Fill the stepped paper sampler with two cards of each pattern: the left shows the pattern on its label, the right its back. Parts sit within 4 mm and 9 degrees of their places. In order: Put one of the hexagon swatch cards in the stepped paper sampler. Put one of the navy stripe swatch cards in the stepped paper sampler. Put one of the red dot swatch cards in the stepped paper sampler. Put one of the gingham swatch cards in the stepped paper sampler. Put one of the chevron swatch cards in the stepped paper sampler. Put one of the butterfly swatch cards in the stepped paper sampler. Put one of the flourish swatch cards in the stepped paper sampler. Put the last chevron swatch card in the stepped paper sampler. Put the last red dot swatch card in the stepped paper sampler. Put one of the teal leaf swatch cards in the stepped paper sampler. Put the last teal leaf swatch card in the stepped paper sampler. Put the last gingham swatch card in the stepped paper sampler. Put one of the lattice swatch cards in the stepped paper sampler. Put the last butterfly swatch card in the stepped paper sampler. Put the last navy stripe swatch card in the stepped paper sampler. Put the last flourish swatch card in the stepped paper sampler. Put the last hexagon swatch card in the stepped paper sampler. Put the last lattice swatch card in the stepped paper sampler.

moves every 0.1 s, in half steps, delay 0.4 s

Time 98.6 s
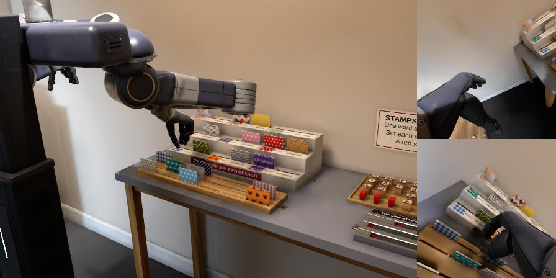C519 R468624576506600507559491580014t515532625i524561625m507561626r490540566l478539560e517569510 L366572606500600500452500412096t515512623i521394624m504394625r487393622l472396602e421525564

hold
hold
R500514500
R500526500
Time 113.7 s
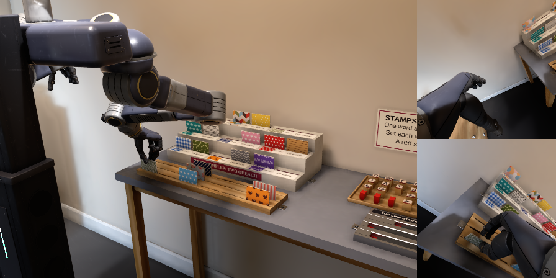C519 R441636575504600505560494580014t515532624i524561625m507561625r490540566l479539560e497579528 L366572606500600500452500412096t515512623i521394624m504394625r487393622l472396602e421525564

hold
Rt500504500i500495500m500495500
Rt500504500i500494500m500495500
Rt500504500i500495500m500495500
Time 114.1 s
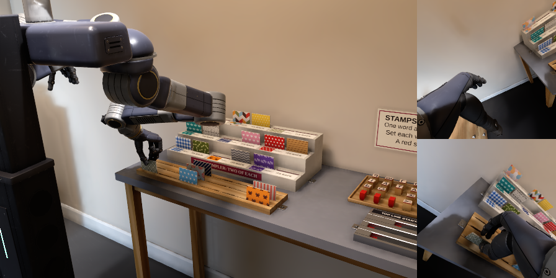C519 R441637575504600505560494580014t515532624i524561625m507561625r490540566l479539560e497580527 L366572606500600500452500412096t515512623i521394624m504394625r487393622l472396602e421525564

Rt500504500i500495500m500495500
R500490497t500501499i500498499m500499499
R502472499t500504499i499497499m499499499r500500498l500500498
R520458500500500497500t501505498r500500497e517474500
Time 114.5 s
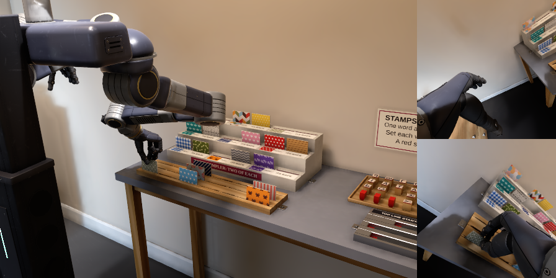C519 R441637575504600505560494580002t515537624i524554626m507554625r490540566l479539560e497580527 L366572606500600500452500412096t515512623i521394624m504394625r487393622l472396602e421525564

R550454503499500496500t501508498i500498499m500497499r500500497l500500497e537464486
R576454506499500496500t501507498i501501500m500496499r500500497e554464466
R589458507501502494500e563462454
R596462507r500501498l500501498e560460446
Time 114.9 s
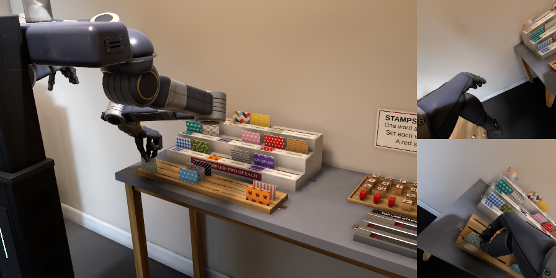C519 R442633575504600505560494580000t514536625i523549625m506553625r490540565l479539559e498579527 L366572606500600500452500412096t515512623i521394624m504394625r487393622l472396602e421525564

R597464508499500496500
R597464508499500496500
R597466508501500494500e544464438
R597468508e538464437
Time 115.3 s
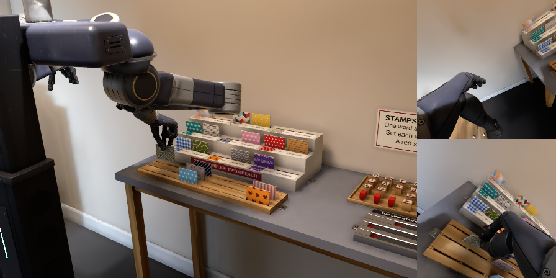C519 R459623577508600505560491579000t514536625i524549625m506552625r490540562l479539556e508571521 L366572606500600500452500412096t515512623i521394624m504394625r487393622l472396602e421525564

R597470508502502496500e533474436
R599470510502502496500e525476442
R600470509499500496500e519474449
R599470507499500496500e514476455
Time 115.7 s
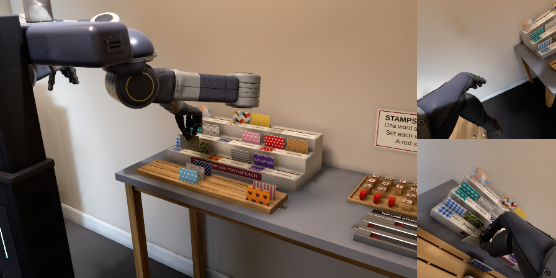C519 R481616580511599505560490579000t514536625i524549625m506552625r490541561l478540555e520563508 L366572606500600500452500412096t515512623i521394624m504394625r487393622l472396602e421525564

R597470508502502496500e511482460
R599472510502502496500e508480467
R599474510501500494500t502507498m500496498e506482474
R599474510501500494500e505484476
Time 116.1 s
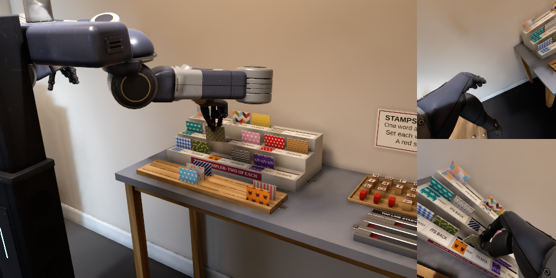C519 R503610582513599505560488579000t514536625i524549625m506552625r490541561l478540555e526557495 L366572606500600500452500412096t515512623i521394624m504394625r487393622l472396602e421525564

R599478507e503492483
R599478507499502496500e501492492
R600480509501502494500e500492497
R590486508501500494500e500500503
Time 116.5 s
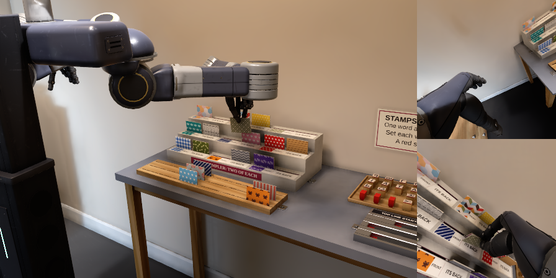C519 R526604584517598505560486579000t515536625i524549625m507552625r490541561l478540555e528552487 L366571606500600500452500412096t515512623i521394624m504394625r487393622l472396602e421525564

R579490507501500494500e499500506
R561500505501500494500e499502508
R540508503
R521508502500502497500
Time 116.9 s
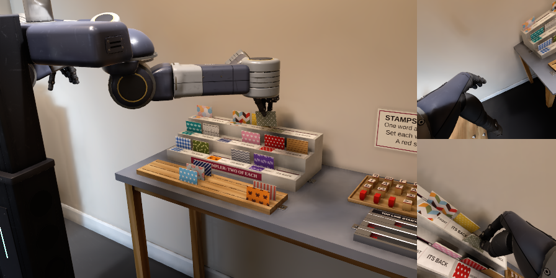C519 R548600586519598505561484578000t515536625i524549625m507551625r490541561l478540555e528550484 L366572606500600500452500412096t515512623i521394624m504394625r487393622l472396602e421525564

hold
hold
hold
hold
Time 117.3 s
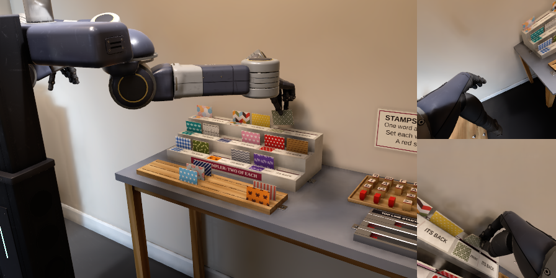C519 R561601588522597505560483578000t515536625i524549625m507551625r490541561l478540555e528551485 L366572606500600500452500412096t515512623i521394624m504394625r487393622l472396602e421525564

hold
hold
R496498501
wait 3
R497502500499512498500
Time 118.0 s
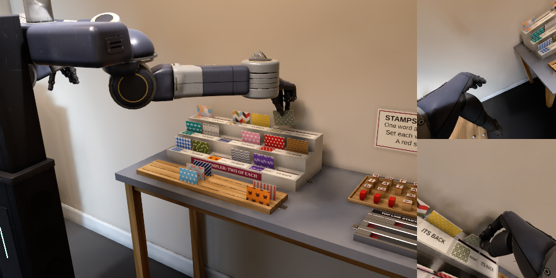C519 R561601588523597505560482578000t515536625i524549625m507551625r490541561l478540555e528551486 L366572606500600500452500412096t515512623i521394624m504394625r487393622l472396602e421525564

R497506502497524500500
R494510502497518500500
R496510498
R495510494
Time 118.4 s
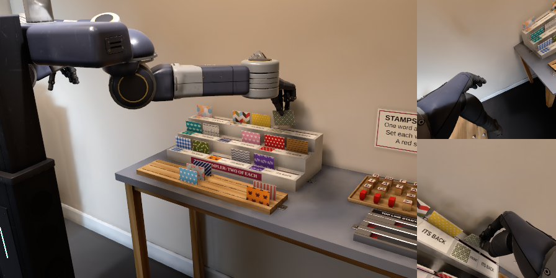C519 R561601588523597504561482577000t515536625i524549625m507551625r490541561l478540555e528551486 L366572606500600500452500412096t515512623i521394624m504394625r487393622l472396602e421525564

R493508490
R492506496503500500500
R495506504504500505500
R500508503507498510500
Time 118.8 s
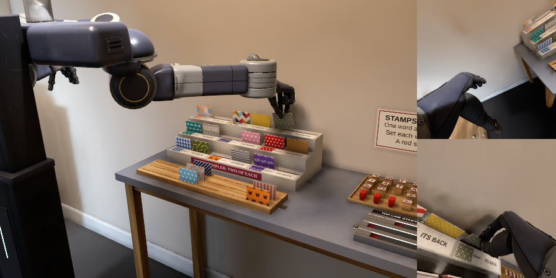C519 R560604588523597500569483570000t515536625i524549625m507551625r490541561l478540555e527552490 L366572606500600500452500412096t515512623i521394624m504394625r487393622l472396602e421525564

R504508499508498511500
R508508494508498511500
R507508492510500510500e502506489
R504506495e500504490
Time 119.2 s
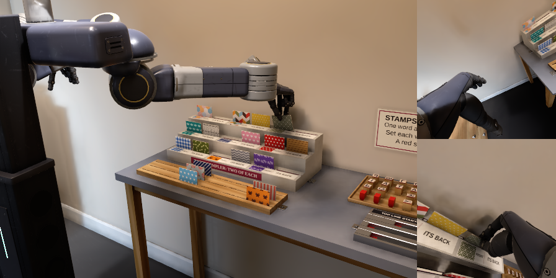C519 R560605588521598502569483570000t515536625i524549625m507551625r490541561l478540555e527553489 L366571606500600500452500412096t515512623i521394624m504394625r487393622l472396602e421525564

R499500498501500502500
hold
hold
R498500497t501506499m499498499
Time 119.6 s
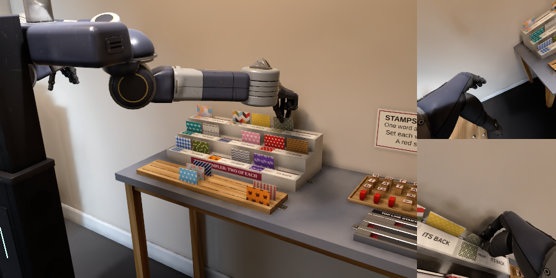C519 R561607588513599509570484570000t515536625i524549625m507551625r490541561l478540555e528556486 L366571606500600500452500412096t515512623i521394624m504394625r487393622l472396602e421525564

Rt500502499m500499499
R495498496t500499500m500501500
R494494495t500498500i500502501m500502500
R494478492500498500500t500496500i501506502m500503500
R492462486t500495500i501507502m500504500
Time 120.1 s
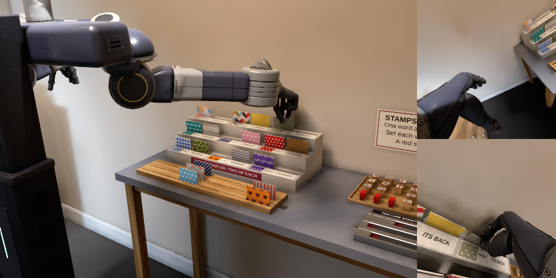C519 R561607587513599509570485570000t515537625i524549625m506552625r490541561l478540555e528556485 L366572606500600500452500412096t515512623i521394624m504394625r487393622l472396602e421525564

R481468457500498503500i500511500m500507500r500500502l500500502
R468490429500496503500t501500500i499507499m500506500r500499503l501499503e504494430
R464508413500494503500t500501500m500503500e499502414
R463518408497494502500i500501499r500500502l501499502e493508416
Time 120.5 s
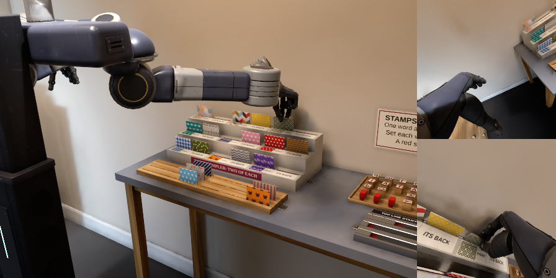C519 R561605586512599509570485570006t515534625i524553627m507555626r490541561l478540555e528555484 L366572606500600500452500412096t515512623i521394624m504394625r487393622l472396602e421525564

R461522409497496502500t500501500r500500502l500500502e487512411
R461524409498496504500e481510413
R461526409498496504500e474512410
R461528409497496502500r500500501e468516415
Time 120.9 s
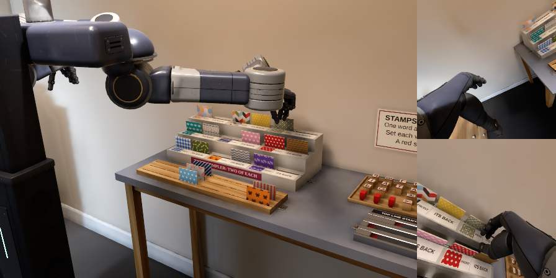C519 R555604571511599509568486572014t515532625i524561626m507561626r490540564l479539558e528554470 L366571606500600500452500412096t515512623i521394624m504394625r487393622l472396602e421525564

R461530409497496502500e462512417
R461530412498494504500e454510417
R462532414e448508419
R462534414498496501500e441508422
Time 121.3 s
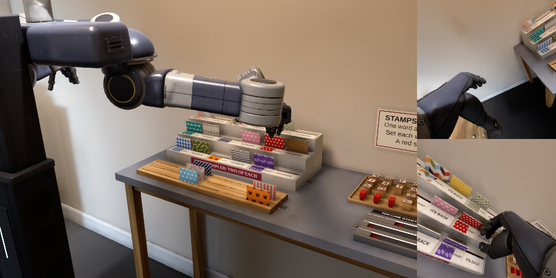C519 R548609553509599508566488574013t515533625i524561625m507561626r490540565l479539559e524557450 L366572606500600500452500412096t515512623i521394624m504394625r487393622l472396602e421525564

R462536414497496502500e436504426
R464538417498496504500e446464440
R469540426498496501500e476400468
R474540437498496501500e498384497
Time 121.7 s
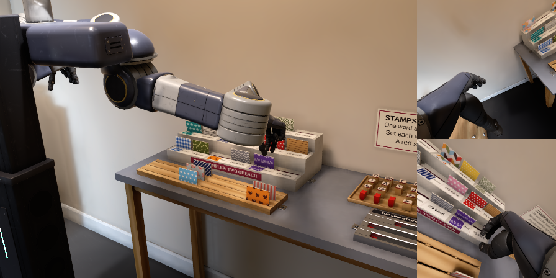C519 R539617532507600507563490577013t515533625i524561625m507561625r490540566l479539559e514559431 L366572606500600500452500412096t515512623i521394624m504394625r487393622l472396602e421525564

R480536455498496504500e502424503
R487530472e503472508
R494516485498498501500
R496504495
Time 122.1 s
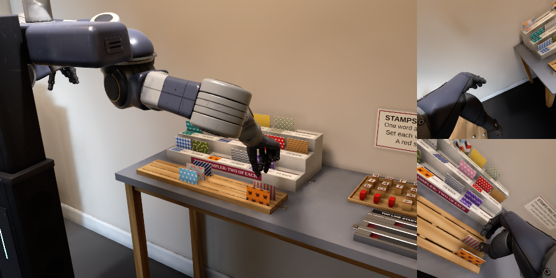C519 R532625514506600506561492579013t515533625i524561625m507561625r490540566l479539559e503550418 L366571606500600500452500412096t515512623i521394624m504394625r487393622l472396602e421525564

hold
hold
hold
hold
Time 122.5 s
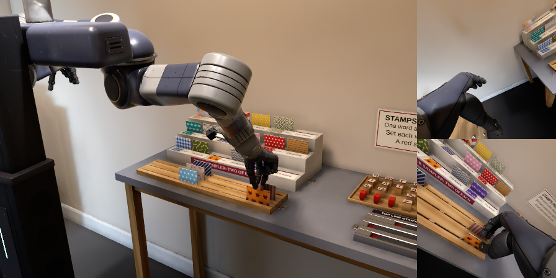C519 R530631509504600505560494580013t515533625i524561625m507561625r490540566l479539559e503540419 L366572606500600500452500412096t515512623i521394624m504394625r487393622l472396602e421526564

R500498500
hold
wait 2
R496514501
R496526501
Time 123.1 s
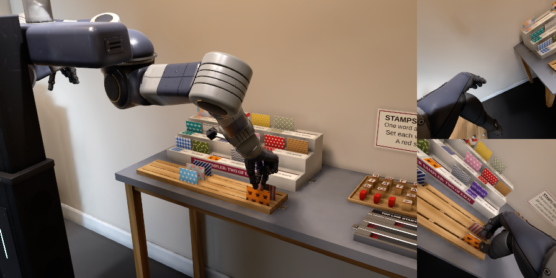C519 R530631509504600505560494580013t515533625i524561625m507561625r490540566l479539559e503540419 L366571606500600500452500412096t515512623i521394624m504394625r487393622l472396602e421525564

R497526500
R497518500e502520499
R497510500e503508500
Re501506502
hold
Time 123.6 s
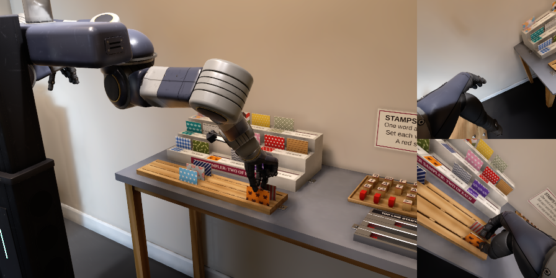C519 R530634509504600505560494580013t515533625i524561625m507561625r490540566l479539559e503544419 L366572606500600500452500412096t515512623i521394624m504394625r487393622l472396602e421525564

Rt500505500i500496500m500495500
Rt500506500i500495500
Rt500506500i500494500m500494500
Rt500506500i500494500m500494500
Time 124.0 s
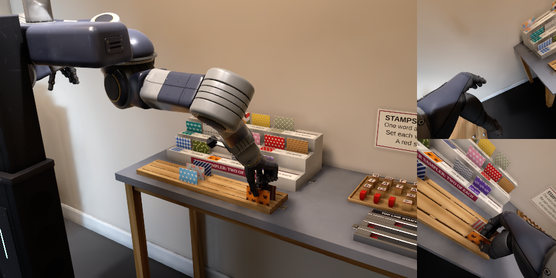C519 R530637509504600505560494580013t515533625i524561625m507561625r490540566l479539559e504547419 L366572606500600500452500412096t515512623i521394624m504394625r487393622l472396602e421526564

R497494500t500505500i500494500m500494500
R497478500t500505498i499498499m499498499r500500499
R497460502t501506497r500500498l500500498
R494436509500500497500r500500497e504436512
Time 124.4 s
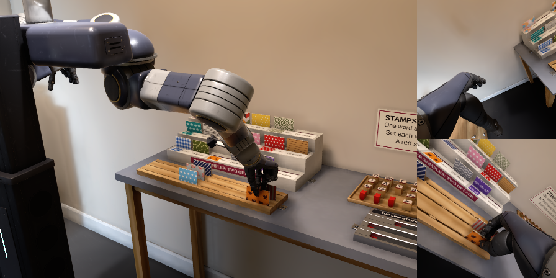C519 R530637509504600505560494580003t515538625i524556626m507556626r490540566l479539559e503547419 L366571606500600500452500412096t515512623i521394624m504394625r487393622l472396602e421526564

R491416521t501505498r500500497l501500497e505422521
R484414539500502497500m500498499e511438529
R477422556501502494500e521472532
R473432569501502494500t500504499r500501498l500501499e534496537
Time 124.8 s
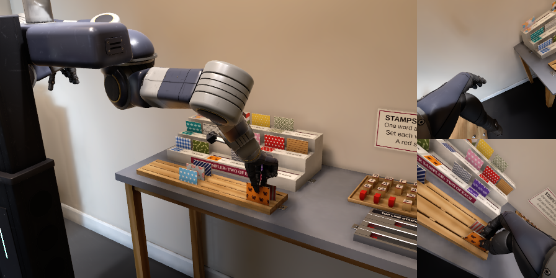C519 R530632510504600505560494580000t515539625i524554626m506554626r490540565l478539559e504542419 L366571606500600500452500412096t515512623i521394624m504394625r487393622l472396602e421526564

R472442577499502496500e550500558
R470454584499500496500e559500578
R468462588501500494500e560500592
R469470590502502493500e557504605
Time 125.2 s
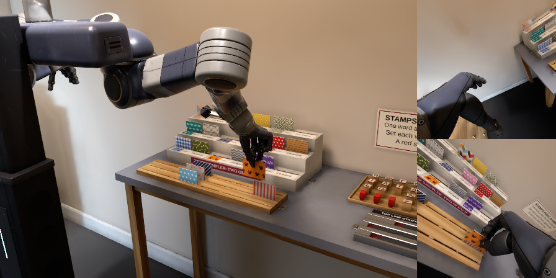C519 R527615518507600505560492580000t515540624i524555625m506554626r490540562l479539556e506530424 L366572606500600500452500412096t515512623i521394624m504394625r487393622l472396602e421525564

R468476592500502493500e554524612
R467482594500500493500e546542615
R465490595501500494500e532532622
R465500595501502494500e518518630
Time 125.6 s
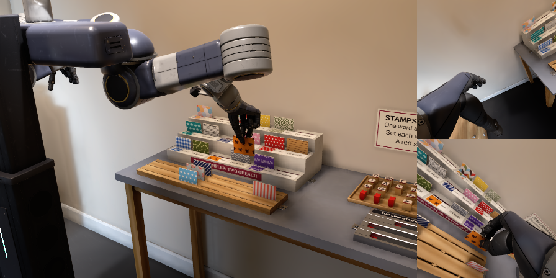C519 R521604536510599505560490579000t515540624i524554625m506554626r490541561l479540555e518530440 L366571606500600500452500412096t515512623i521394624m504394625r487393622l472396602e421525564

R464508593501502494500e506516627
R466518592501500494500
R469530587500500493500
R471548576500500493500
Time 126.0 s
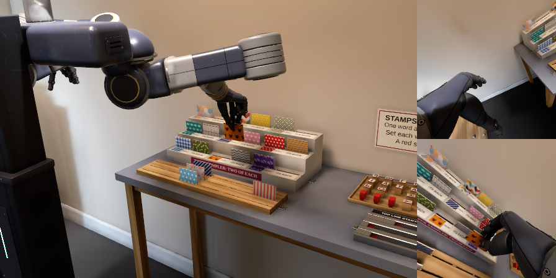C519 R514601557515599505561487579000t515540624i524554625m506554626r490541561l479540555e527535465 L366571606500600500452500412096t515512623i521394624m504394625r487393622l472396602e421525564

R474560563502500493500e480540581
R484566539e481542559
R493564518500502497500e490538530
R498550504
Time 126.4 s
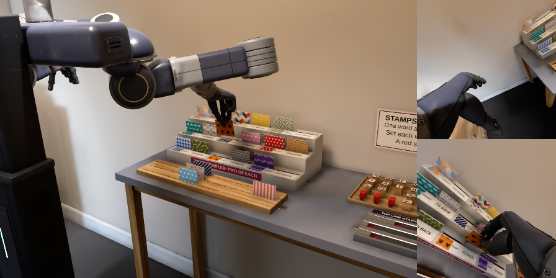C519 R507605577519598504561485578000t515540624i524554625m506554626r490541561l479540555e527540491 L366572606500600500452500412096t515512623i521394624m504394625r487393622l472396602e421525564

R499534498
R499518498
R499504498
hold
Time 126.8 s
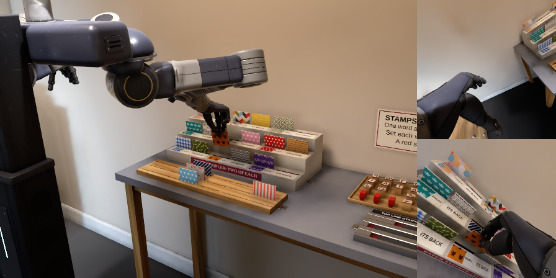C519 R504619587522597504561483577000t515540624i524554625m506554626r490541561l479540555e523549504 L366572606500600500452500412096t515512623i521394624m504394625r487393622l472396602e421525564

hold
hold
hold
R499510496503492498500
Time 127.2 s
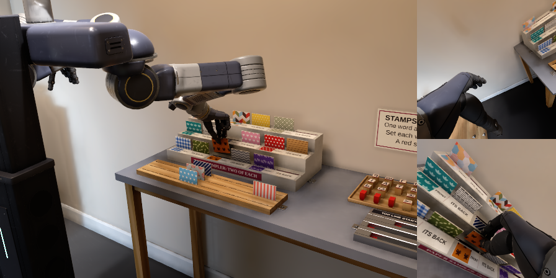C519 R504624587523597504561482577000t515540624i524554625m506554626r490541561l479540555e522553505 L366572606500600500452500412096t515512623i521394624m504394625r487393622l472396602e421525564

R497520492505486494500
R493520490
R493514490
R492510496502498503500
R495506504505498506500
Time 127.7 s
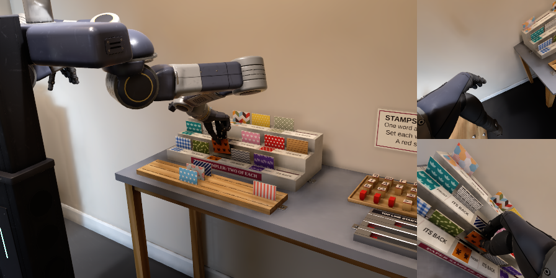C519 R504626587524597507558481579000t515540624i524554625m506554626r490541561l479540555e523553504 L366572606500600500452500412096t515512623i521394624m504394625r487393622l472396602e421525564

R501506502506500508500e505504486
R506508498508500511500e508506477
R508510494508498511500e509510471
R507510492508498511500e507510472
